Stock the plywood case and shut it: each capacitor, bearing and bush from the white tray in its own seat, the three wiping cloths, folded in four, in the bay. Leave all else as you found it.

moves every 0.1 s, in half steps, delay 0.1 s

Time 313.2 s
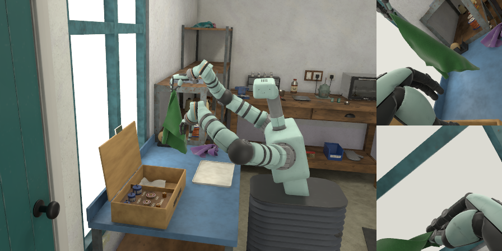C516 R484576670461590519412457522000t511534605i519540605m503539605e556590706 L503619613491598519543521412048t512491604i518431605m503430605e553603525

hold
hold
hold
hold
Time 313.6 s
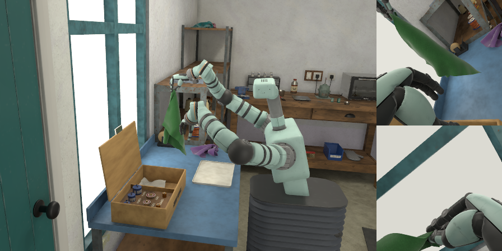C516 R484576669461590519412457522000t511534605i519540605m503539605e556590706 L503619613491598519543521412048t512491604i518431605m503430605e553603525

hold
hold
hold
hold
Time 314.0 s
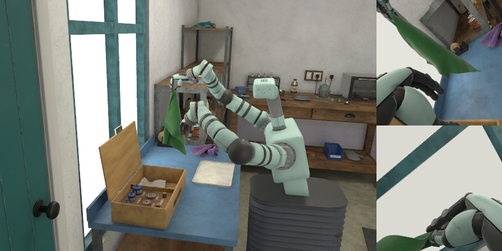C516 R484576669461590519412457522000t511534605i519540605m503539605e556590706 L503619613491598519543521412048t512491604i518431605m503430605e553603525

hold
hold
hold
hold
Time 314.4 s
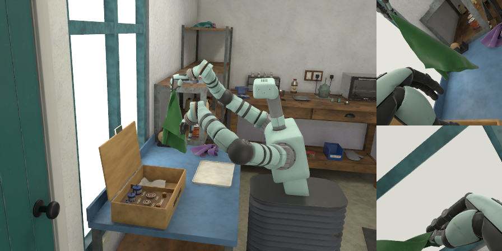C516 R484576669461590519412457522000t511534605i519540605m503539605e556590706 L503619613491598519543521412048t512491604i518431605m503430605e553603525

hold
hold
hold
hold
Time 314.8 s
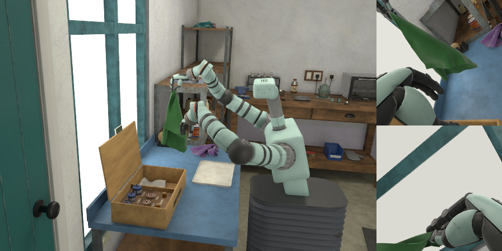C516 R484576669461590519412457522000t511534605i519540605m503539605e556590706 L503619613491598519543521412048t512491604i518431605m503430605e553603525

hold
hold
hold
hold
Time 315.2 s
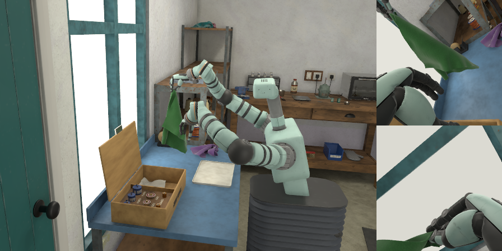C516 R484576669461590519412457522000t511534605i519540605m503539605e556590706 L503619613491598519543521412048t512491604i518431605m503430605e553603525

hold
hold
hold
hold
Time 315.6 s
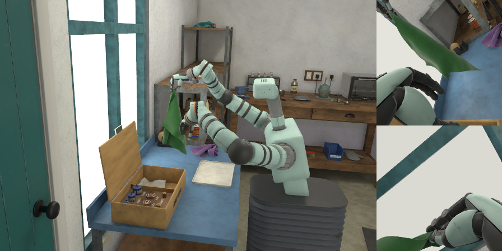C516 R484576669461590519412457522000t511534605i519540605m503539605e556590706 L503619613491598519543521412048t512491604i518431605m503430605e553603525

hold
hold
hold
hold
hold
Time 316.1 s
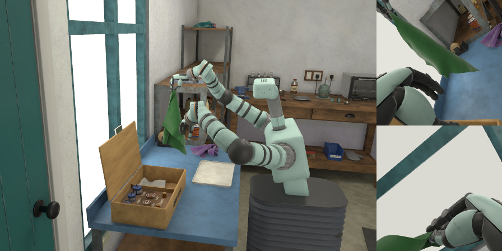C516 R484576669461590519412457522000t511534605i519540605m503539605e556590706 L503619613491598519543521412048t512491604i518431605m503430605e553603525

hold
hold
hold
hold
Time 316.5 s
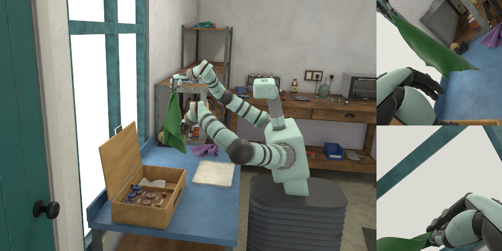C516 R484576669461590519412457522000t511534605i519540605m503539605e556590706 L503619613491598519543521412048t512491604i518431605m503430605e553603525

hold
hold
hold
hold
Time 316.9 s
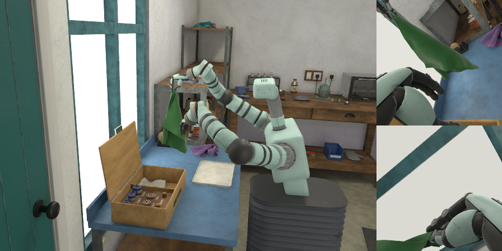C516 R484576669461590519412457522000t511534605i519540605m503539605e556590706 L503619613491598519543521412048t512491604i518431605m503430605e553603525

hold
hold
hold
hold
R505496503500494500500 L501496506501498496500
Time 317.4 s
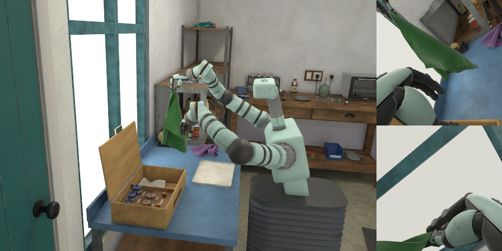C516 R484576669461590519412457522000t511534605i519540605m503539605e556590706 L503619613491598519543521412048t512491604i518431605m503430605e553603525

R505496503500488498500 L498494511505496493500
R505498505500482498500 L495492517508494490500
R507498503500478500500 L494492522509492486500m500501500e485496517
R507498503500478500500 L492492522509490484500
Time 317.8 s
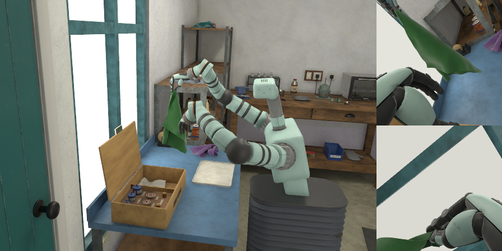C516 R484576670460590515410458511000t511534605i519540605m503539605e556592709 L502618616498597524548522415048t512491604i518431605m503430605e551603527

R507496505498478498500 L494490522511490486500t500499500i500501500
R507496503500476498500 L494492520511490486500
R507496503500476500500 L494492520511490486500
R505498503500476500500 L492492522511490486500
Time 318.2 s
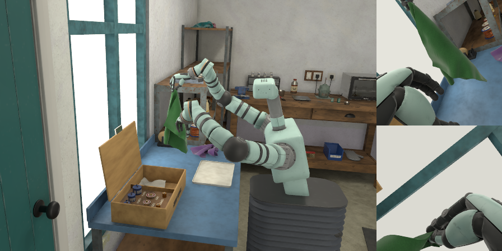C516 R484576670458591507409459495000t510534605i519539605m503539605e556594714 L500617620507594532557523421047t512490604i518431605m503431606e549603530

R505498505500476498500 L492492522509490486500
R507498505500478498500 L492492522509490486500
R507498503500478500500 L494492522511492486500t500499500
R505496503500476500500 L494492520511492486500i500501500m500501500
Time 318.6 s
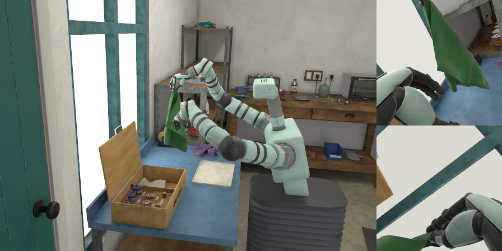C516 R485576670458591500411459479000t510534605i519539605m503539605e556597717 L498616625515590540565522427046t512490604i518431605m503431606e546603533

R505496503500476498500 L494492520509490486500
R505498503500476498500 L494492520509490486500
R507498503500478500500 L494492520511490486500t500499500
R507498503500478500500 L494492522511490486500m500501500
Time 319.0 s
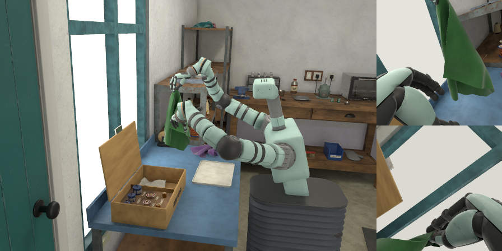C516 R485576670460591493416460463000t510534605i519539604m503539605e556599719 L496614630522585549572519434045t513489604i518432605m503432606e544603536

R505496503500476498500 L494492522511490486500
R505496503500476498500 L494492520509490486500i500501500
R506496501500478500500 L494492520509492484500t500499500
R506498501500478500500 L494492520511492486500
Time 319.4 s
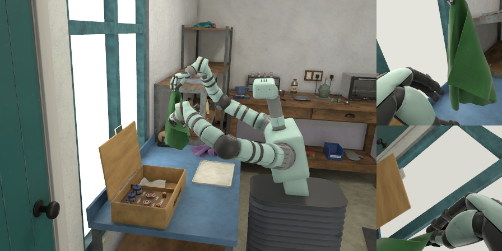C516 R486576670462592486424461449000t510534605i519539604m503539605e556601719 L494613634528577557579515440044t513489604i518433605m503433606e542604538

R505498503500476498500 L494494520511490486500m500501500
R505498503500476498500 L494494520511490486500
R504496501500476500500 L494492520511490486500
R504496501502478500500 L494492522509490486500t500499500i500501500
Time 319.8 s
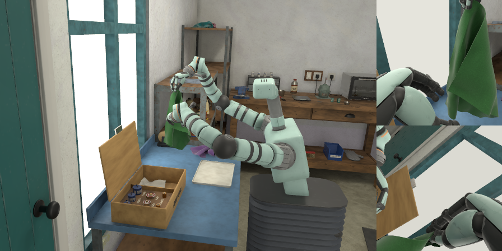C516 R486576670466592480434462436000t510534605i519539604m503539605e555601718 L492612639532569565584511447043t513488604i518433605m503433606e541604541

R505498503502478500500i497487493 L494492522509490486500t500500501i500500501
R507498503500476498500 L496492519511490486500t500496500i500503500m500502499
R507498503500476498500 L496492519511490486500t500499500i500501500m500501500
R504496501500480500500 L495494517509492486500e493496514
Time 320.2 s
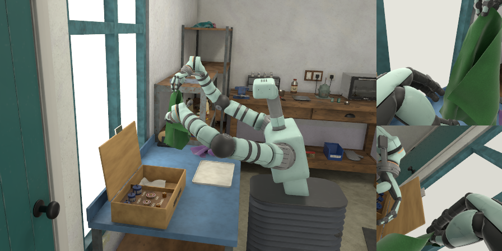C516 R487577671472592475446463425000t509534605i518539604m503540605e554600715 L490610644534559573589505454039t513486605i518435605m503435605e539604543

R504496499500482500500 L497494515508492488500
R506498501500488500500 L498494513507494493500
R504498501500492500500 L500496508503496495500
L501498504502498498500
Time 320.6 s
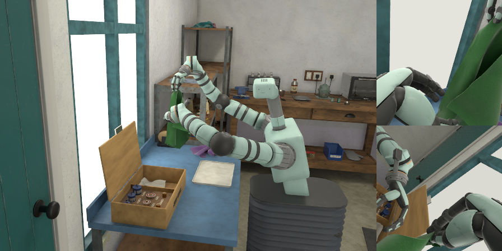C516 R487576671474592472454463420000t509534605i518539604m503540606e554598713 L489610646535554577591500458040t513487604i518435605m503434605e539603545

hold
L504496501
hold
hold
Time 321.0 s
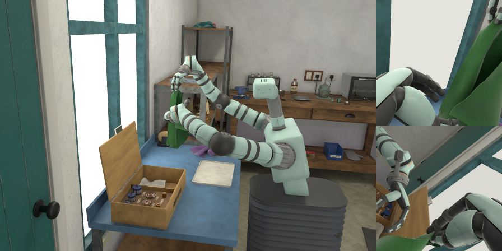C516 R487576671475592472454463419000t509534605i518539604m503540606e554598713 L489610647535553577591500459040t513487604i518435605m503434605e539603545

hold
hold
L504498501
hold
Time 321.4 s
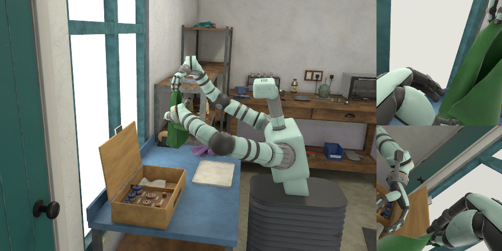C516 R487576671475592472454463419000t509534605i518539604m503540606e554598713 L489610647535553577591500459040t513487604i518435605m503434605e539603545

hold
hold
hold
hold
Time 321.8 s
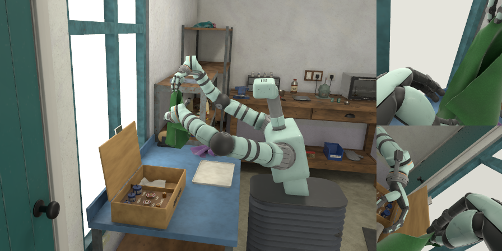C516 R487576671474592472454463419000t509534605i518539604m503540606e554598713 L489610647535553577591500459040t513487604i518435605m503434605e539603545

hold
hold
hold
hold
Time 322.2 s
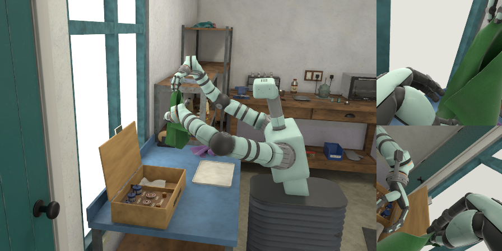C516 R487576671475592472454463419000t509534605i518539604m503540606e554598713 L489610647535553577591500459040t513487604i518435605m503434605e539603545

hold
hold
hold
hold
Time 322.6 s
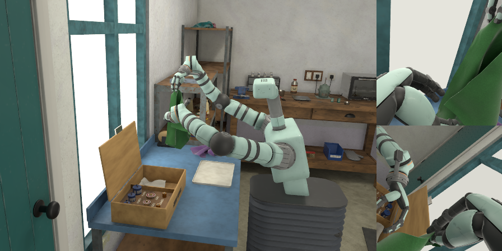C516 R487576671475592472454463419000t509534605i518539604m503540606e554598713 L489610647535553577591500459040t513487604i518435605m503434605e539603545

hold
hold
hold
hold
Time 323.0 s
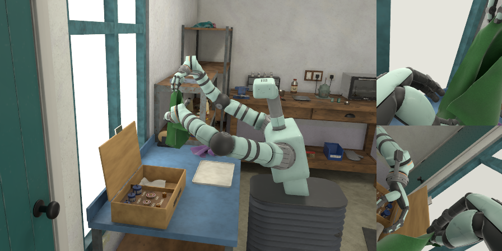C516 R487576671475592472454463419000t509534605i518539604m503540606e554598713 L489610647535553577591500459040t513487604i518435605m503434605e539603545

hold
hold
hold
hold
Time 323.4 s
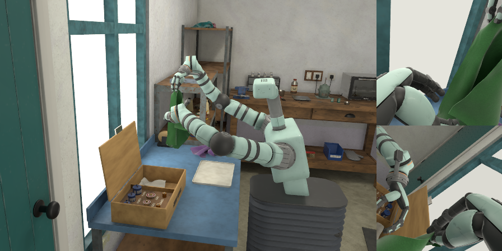C516 R487576671475592472454463419000t509534605i518539604m503540606e554598713 L489610647535553577591500459040t513487604i518435605m503434605e539603545

hold
L502502510500502500500
L500508520500504500500
R504498501 L500512529500506500500
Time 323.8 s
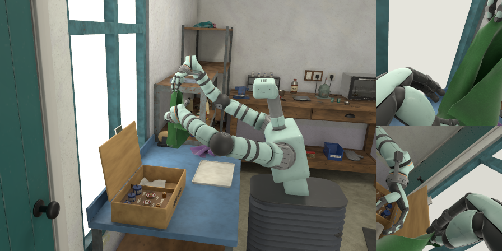C516 R487576671474592472454463419000t509534605i518539604m503540606e554598713 L489611649536553577590500457040t513487604i518435605m503434605e537604547

L499516535500508500500
L503518536500506500500
L507518535500504500500
L513520534
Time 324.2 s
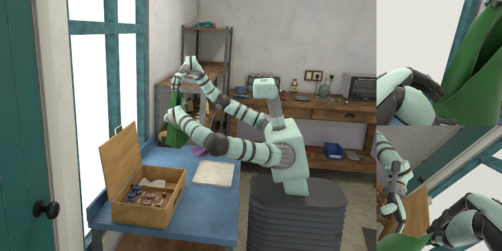C516 R487576671475592472454463419000t509534605i518539604m503540606e554598713 L489615656540553575588500453040t513487604i518434605m503434605e534607553

L515518534
L511514526500500500500
L509508516
hold
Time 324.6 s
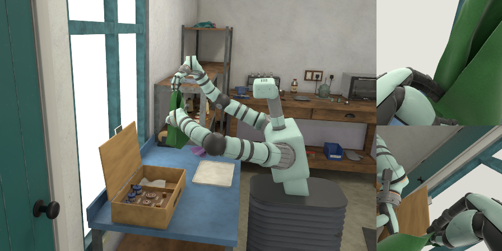C516 R487576671474592472454463419000t509534605i518539604m503540606e554598713 L491619662540553575588500453040t513487604i518434605m503434605e533607556

hold
hold
hold
hold
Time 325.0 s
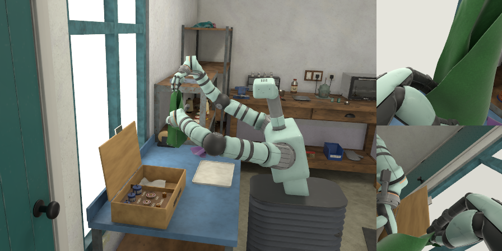C516 R487576671474592472454463419000t509534605i518539604m503540606e554598713 L491619662540553575588500453040t513487604i518434605m503434605e533607556

hold
hold
hold
hold
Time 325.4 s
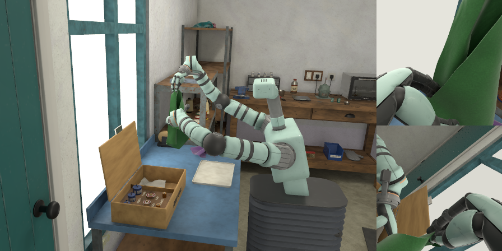C516 R487576671475592472454463419000t509534605i518539604m503540606e554598713 L491619662540553575588500453040t513487604i518434605m503434605e533607556

hold
hold
hold
hold
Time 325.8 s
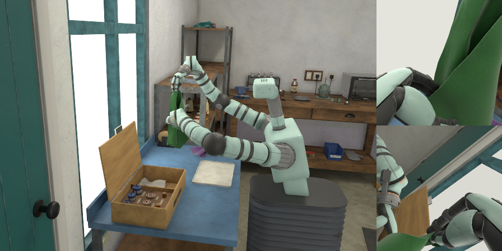C516 R487576671475592472454463419000t509534605i518539604m503540606e554598713 L491619662540553575588500453040t513487604i518434605m503434605e533607556

hold
hold
hold
hold
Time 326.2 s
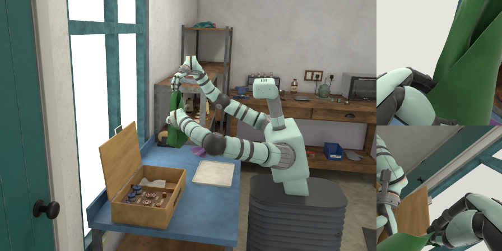C516 R487576671475592472454463419000t509534605i518539604m503540606e554598713 L491619662540553575588500453040t513487604i518434605m503434605e533607556

hold
hold
hold
hold
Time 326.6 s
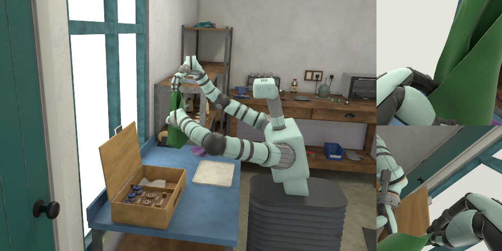C516 R487576671475592472454463419000t509534605i518539604m503540606e554598713 L491619662540553575588500453040t513487604i518434605m503434605e533607556

hold
hold
hold
hold
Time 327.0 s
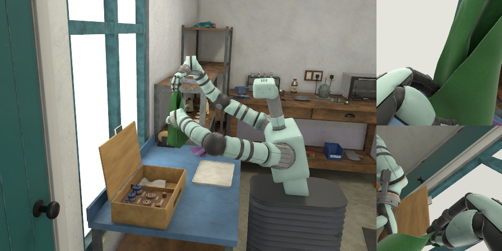C516 R487576671475592472454463419000t509534605i518539604m503540606e554598713 L491619662540553575588500453040t513487604i518434605m503434605e533607556

hold
hold
hold
hold
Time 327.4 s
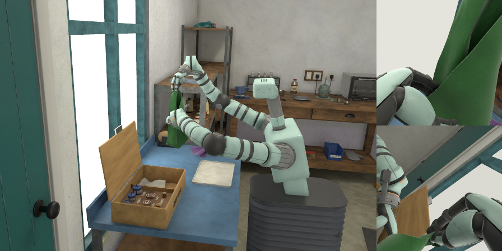C516 R487576671475592472454463419000t509534605i518539604m503540606e554598713 L491619662540553575588500453040t513487604i518434605m503434605e533607556

hold
hold
hold
hold
L502494502t500499500i500501500m500501500
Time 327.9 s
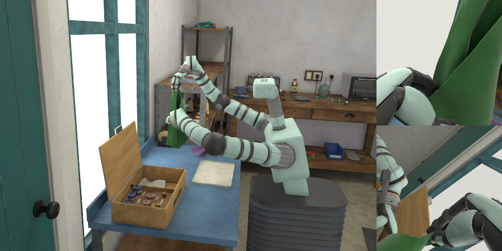C516 R487576671475592472454463419000t509534605i518539604m503540606e554598713 L491619662540553575588500453040t513487604i518434605m503434605e533607556

L502492502t500494499i500504499m500502499
L504490501t500498500i500502500m500503500
Lt500498500i500502500m500501500
L504494499t500491499i500506500m500504500
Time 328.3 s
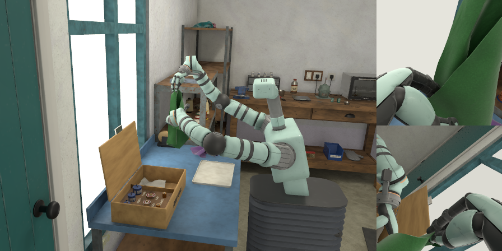C516 R487576671475592472454463419000t509534605i518539604m503540606e554598713 L491618662540553575588500453035t513484604i518437605m503437605e533607556

Lt500496500i500504500m500504500
Lt500497500i500505500m500505500
Lt500498501i500504500m500505500
Li500504500m500505500
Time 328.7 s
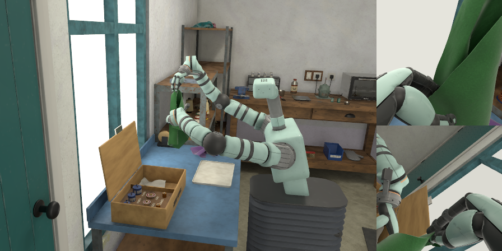C516 R487576671475592472454463419000t509534605i518539604m503540606e554598713 L491618662540553575588500453025t513479604i518442605m503441605e533607556

Lt500497500i500504500m500505500
Lt500495500i500504500m500505500
Lt500495500i500504500m500505500
Lt500495500i500505500m500505500
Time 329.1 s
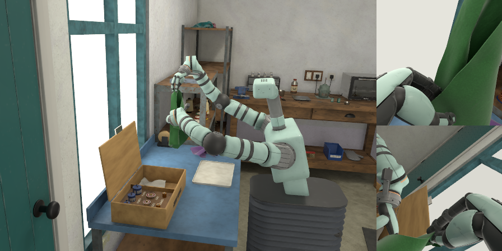C516 R487576671475592472454463419000t509534605i518539604m503540606e554598713 L491618662540553575588500453016t513475605i518447605m503447605e533607556

Lt500495500i500505500m500505500
Lt500495500i500505500m500505500
Lt500495500i500505500m500505500
Lt500495500i500505500m500505500
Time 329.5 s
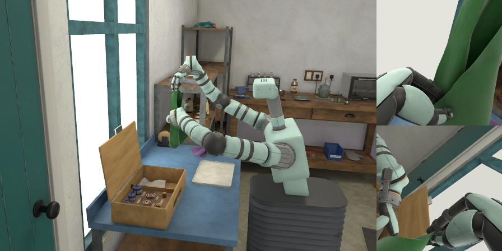C516 R487576671475592472454463419000t509534605i518539604m503540606e554598713 L491618662540553575588500453005t513470605i518452605m503453605e533607556

Lt500495500i500505500m500505500
Lt499495500i500506499m500506500
Lt500493499i500506498m500506499
Lt500492499m500504499
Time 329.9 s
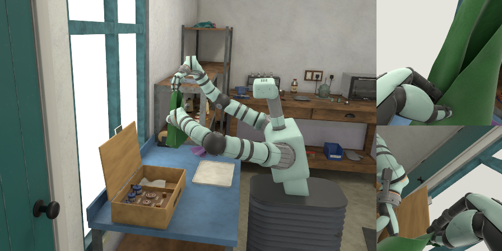C516 R487576671475592472454463419000t509534605i518539604m503540606e554598713 L491618662540553575588500453000t513468606i518456606m503458606e533607556

Lt501486495i499508497m501505497
Lt502479492i498513495m501507496
Lt503472488i497518492m501510494
Lt503472489m501510495
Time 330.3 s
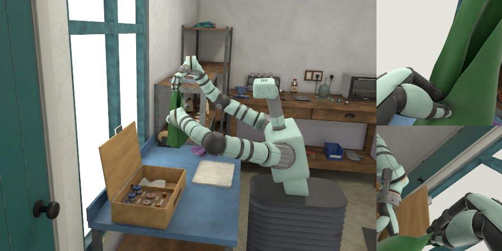C516 R487576671474592472454463419000t509534605i518539604m503540606e554598713 L491618662540553575588500453000t512468606i517457606m503459606e533607556

hold
Li497517492
hold
hold
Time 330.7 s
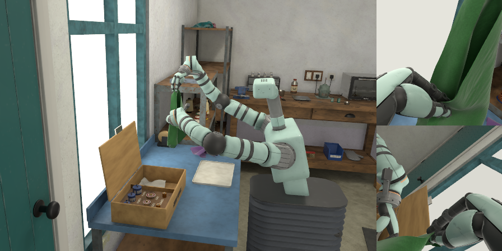C516 R487576671474592472454463419000t509534605i518539604m503540606e554598713 L491618662540553575588500453000t511466606i519457606m502459606e533607556

hold
hold
hold
hold
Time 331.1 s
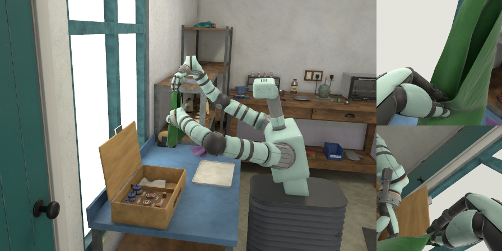C516 R487576671474592472454463419000t509534605i518539604m503540606e554598713 L491618662540553575588500453000t511466606i519457606m502459606e533607556

hold
hold
hold
hold
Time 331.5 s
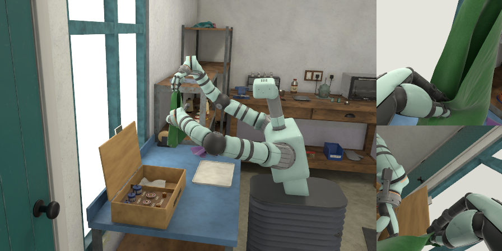C516 R487576671474592472454463419000t509534605i518539604m503540606e554598713 L491618662540553575588500453000t511466606i519457606m502459606e533607556

hold
hold
hold
hold
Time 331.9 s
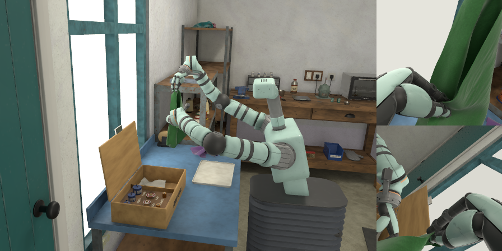C516 R487576671474592472454463419000t509534605i518539604m503540606e554598713 L491618662540553575588500453000t511466606i519457606m502459606e533607556

hold
hold
hold
hold
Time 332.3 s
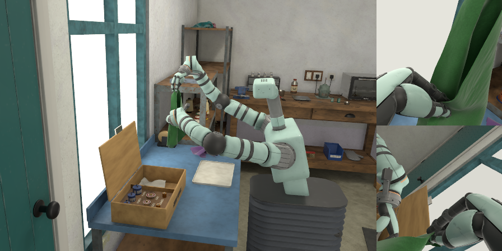C516 R487576671474592472454463419000t509534605i518539604m503540606e554598713 L491618662540553575588500453000t511466606i519457606m502459606e533607556

hold
hold
hold
hold
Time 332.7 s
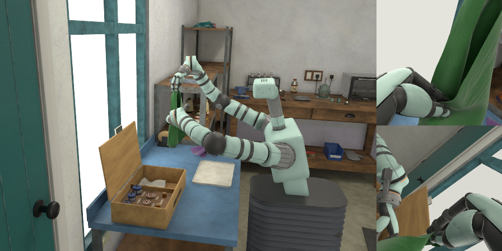C516 R487576671474592472454463419000t509534605i518539604m503540606e554598713 L491618662540553575588500453000t511466606i519457606m502459606e533607556

hold
hold
hold
hold
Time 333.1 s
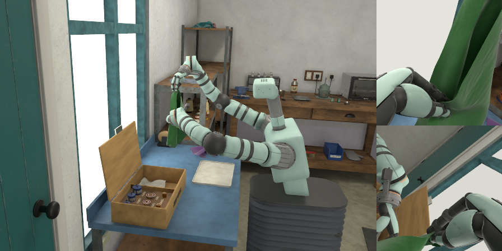C516 R487576671474592472454463419000t509534605i518539604m503540606e554598713 L491618662540553575588500453000t511466606i519457606m502459606e533607556

hold
hold
hold
hold
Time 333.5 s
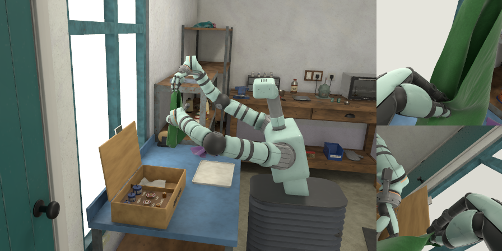C516 R487576671474592472454463419000t509534605i518539604m503540606e554598713 L491618662540553575588500453000t511466606i519457606m502459606e533607556

hold
hold
hold
hold
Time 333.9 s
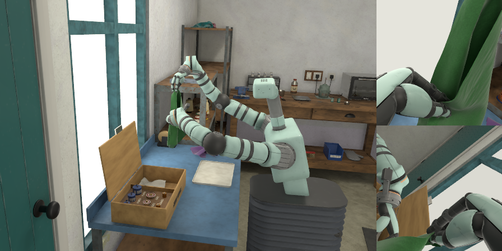C516 R487576671474592472454463419000t509534605i518539604m503540606e554598713 L491618662540553575588500453000t511466606i519457606m502459606e533607556

hold
hold
R503500505500502500500 L500498498496498503500
R502502510500508500500 L497498495495498505500
R500502512498512498500 L495498493493496505500
